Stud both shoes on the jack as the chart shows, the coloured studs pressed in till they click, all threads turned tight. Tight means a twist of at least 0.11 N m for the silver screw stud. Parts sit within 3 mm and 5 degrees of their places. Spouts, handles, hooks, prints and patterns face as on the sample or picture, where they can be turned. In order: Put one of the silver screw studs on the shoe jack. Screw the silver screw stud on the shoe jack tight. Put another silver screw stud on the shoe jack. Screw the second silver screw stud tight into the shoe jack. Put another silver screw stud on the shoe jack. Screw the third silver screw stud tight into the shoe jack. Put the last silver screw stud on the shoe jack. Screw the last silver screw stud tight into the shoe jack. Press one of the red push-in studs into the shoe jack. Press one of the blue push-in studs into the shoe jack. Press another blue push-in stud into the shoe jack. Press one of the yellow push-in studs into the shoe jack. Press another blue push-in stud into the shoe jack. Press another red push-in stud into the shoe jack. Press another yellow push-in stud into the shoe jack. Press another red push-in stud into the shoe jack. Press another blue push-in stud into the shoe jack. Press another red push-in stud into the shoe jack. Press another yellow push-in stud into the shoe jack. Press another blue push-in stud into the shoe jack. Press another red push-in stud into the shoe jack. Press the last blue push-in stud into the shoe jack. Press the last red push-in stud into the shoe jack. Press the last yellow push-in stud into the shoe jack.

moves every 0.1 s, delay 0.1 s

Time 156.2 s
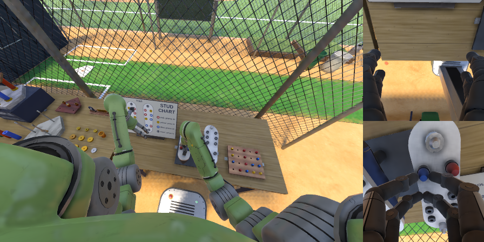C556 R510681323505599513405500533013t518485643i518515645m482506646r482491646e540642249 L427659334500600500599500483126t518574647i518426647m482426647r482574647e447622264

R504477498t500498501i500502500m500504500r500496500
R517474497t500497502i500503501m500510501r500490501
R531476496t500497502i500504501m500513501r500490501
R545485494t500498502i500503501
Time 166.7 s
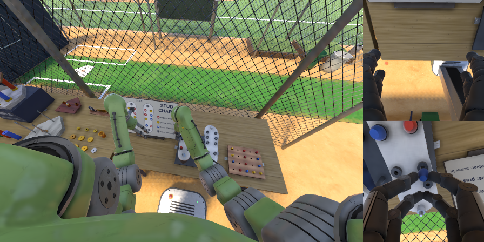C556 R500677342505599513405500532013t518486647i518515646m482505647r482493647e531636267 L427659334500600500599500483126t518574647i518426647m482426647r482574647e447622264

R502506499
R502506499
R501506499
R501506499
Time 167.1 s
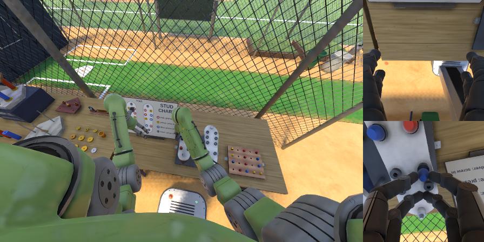C556 R500679342505599513405500532013t518486647i518515646m482505647r482493647e531636267 L427659334500600500599500483126t518574647i518426647m482426647r482574647e447622264

R501504498
hold
R501500499t500505498
hold
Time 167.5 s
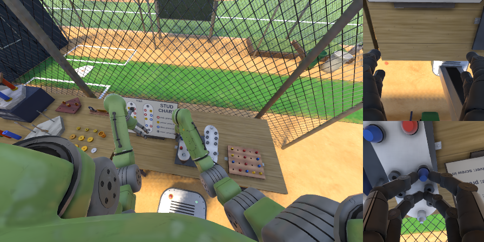C556 R500681341505599513405500532012t518486647i518515646m482505647r482493647e531637266 L427659334500600500599500483126t518574647i518426647m482426647r482574647e447622264

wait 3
R501499498
R502500498
hold
hold
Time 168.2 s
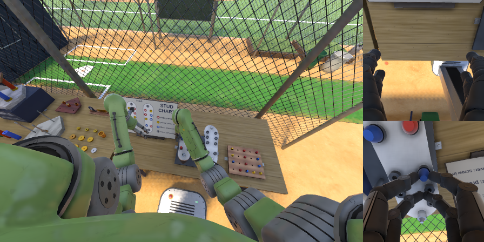C556 R501681341505599513405500532012t518487646i518515646m482505647r482493647e532637266 L427659334500600500599500483126t518574647i518426647m482426647r482574647e447622264

R501502499t500508497i500487495m500485493r500514493
R501505499t500523488i500466482m500466477r500534478
R501507499t500537474i500450460m500450452r500550453
R501509498t500544464i500444445m500446435r500554437
R501512498
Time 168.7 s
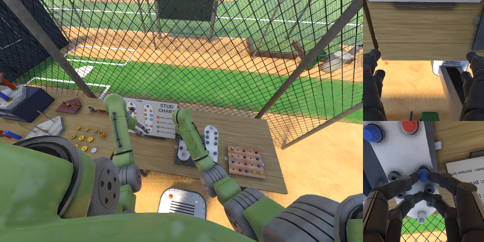C556 R500682342504599514405500532008t518488645i518513645m482503646r482495646e531637267 L427659334500600500599500483126t518574647i518426647m482426647r482574647e447622265

R501514498t501542465
Rt501542466
R502512498t501542467i500446448
R502509498
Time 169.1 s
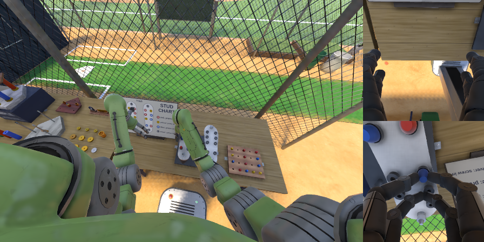C556 R500682343504599513405499532008t518487644i518512644m482503646r482495646e532637267 L427659334500600500599500483126t518574647i518426647m482426647r482574647e447622265

R502504497
R502500497
R502497498
hold
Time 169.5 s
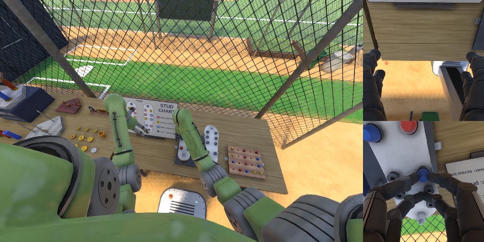C556 R501682341504599513405500532008t518488644i518512644m482503646r482495646e532637266 L427659334500600500599500483126t518574647i518426647m482426647r482574647e447622263

R502497497
hold
hold
R502499498t500534479i500454464m500453456r500547458
Rt500512494i500481491m500480489r500520489
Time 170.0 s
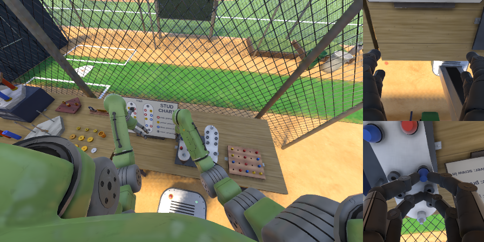C556 R501682341505599513405500532007t518489643i518512644m482503646r482495646e532637265 L427659333500600500599500483126t518574647i518426647m482426647r482574647e448622263

Rt500499500i500499500m500500501r500500501
R501498498t500498500i500500499m500501500r500499500
R501495499t500498499i500500499m500501499r500499499
R501492499t500497500i500500499m500501499r500499499
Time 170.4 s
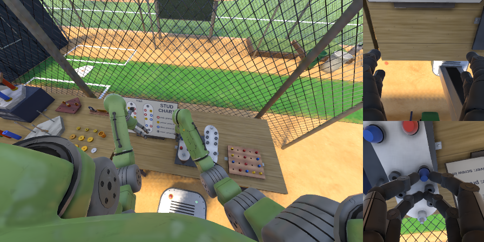C556 R501681341505599513405500533012t518487644i518516645m482506647r482492647e532637266 L427659334500600500599500483126t518574647i518426647m482426647r482574647e447622264

R501485499t500494501i500504500m500505499r500495499
R503478499t500494502i500506501m500511500r500489500
R513474498t500495502i500504501m500513500r500489500
R526475498t500498501i500502501
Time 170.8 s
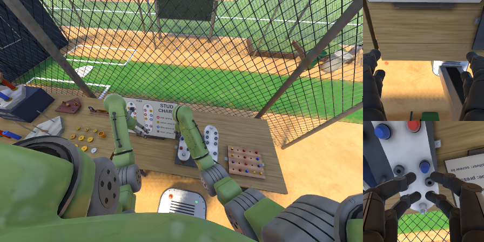C556 R502674341504599514405500532021t518481645i518519645m482513646r482486646e531636267 L427659334500600500599500483126t518574647i518426647m482426647r482574647e447622264

R539484498t500500501
R549494497t500500501i500500501
R554499497
R554500497
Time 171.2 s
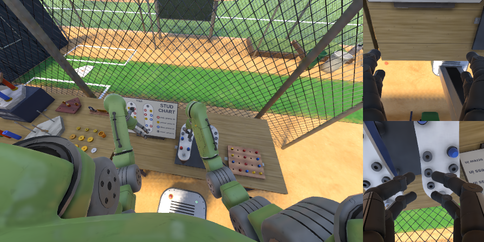C556 R519668341504599513405499532024t518480646i518520646m482520647r482480646e537636265 L427659334500600500599500483126t518574647i518426647m482426647r482574647e447622264

R553500497
R553500497
R553500498
R552500498
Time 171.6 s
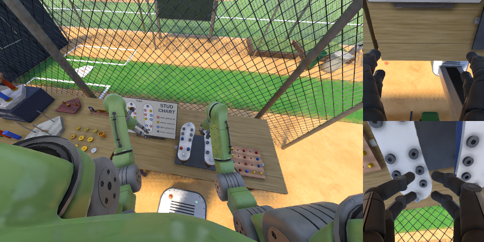C556 R544668340504599513405499532024t518480646i518520647m482520647r482480646e547637261 L427659334500600500599500483126t518574647i518426647m482426647r482574647e447622264

R552502497
R552504497
R551509497
R550515497
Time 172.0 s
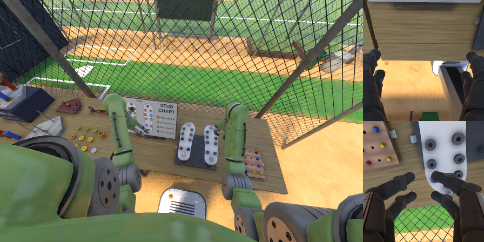C556 R567671339504599513405499532024t518480646i518520647m482520647r482480646e553637261 L427659334500600500599500483126t518574647i518426647m482426647r482574647e447622264

R546523497
R542530498
R535537498
R529542498
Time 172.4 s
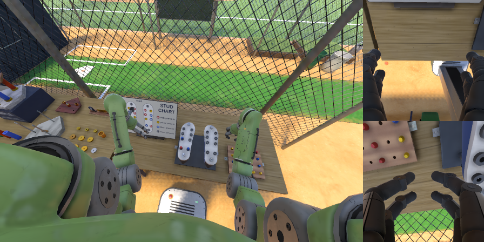C556 R585683339504599513405500532024t518480646i518520647m482520647r482480646e558639260 L427659334500600500599500483126t518574647i518426647m482426647r482574647e447622264

R525545498
R522545498
R517544499
R511542499
